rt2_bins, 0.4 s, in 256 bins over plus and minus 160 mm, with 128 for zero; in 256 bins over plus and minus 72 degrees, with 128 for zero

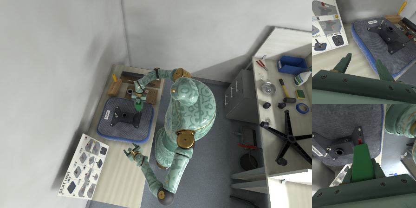R 367 -110 259, 6 42 -90, -99 12 -1, 42. L 420 207 186, 52 -56 -64, -74 -67 -1, 72. Base. Camera 263 524 1517, -3 -47 -88, -100 -2 4

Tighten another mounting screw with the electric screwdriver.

0 138 197 130 128 128 126 178 128 128 128 128 128 128 88 128 128 128
